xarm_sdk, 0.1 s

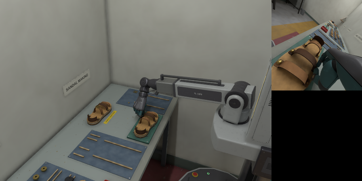R 599 0 843, 0 0 -100, 0 100 0, 0, tips 18 38 104, 19 56 103, 7 33 73, -8 29 67, -17 31 58. Base. Camera 156 1114 1758, 34 -79 -51, -92 -40 0
arm.set_servo_cartesian([598.9, -0.2, 842.9, -179.9, 0.0, -179.8])
arm.set_gripper_position(0)
arm.move_thumb(18.0, 37.5, 104.1)
arm.move_index(19.2, 56.1, 103.0)
arm.move_middle(6.9, 33.0, 72.8)
arm.move_ring(-8.0, 28.5, 66.6)
arm.move_little(-16.8, 30.7, 58.4)
base.move(0.0, 0.0, 0.0)

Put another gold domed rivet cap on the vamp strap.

arm.set_servo_cartesian([599.7, 0.2, 837.0, -179.8, 0.1, -179.8])
arm.set_gripper_position(2)
arm.move_thumb(18.1, 41.5, 101.8)
arm.move_index(20.3, 53.1, 102.0)
arm.move_middle(6.9, 33.1, 72.8)
arm.move_ring(-8.1, 28.6, 65.1)
arm.move_little(-16.3, 30.7, 59.0)
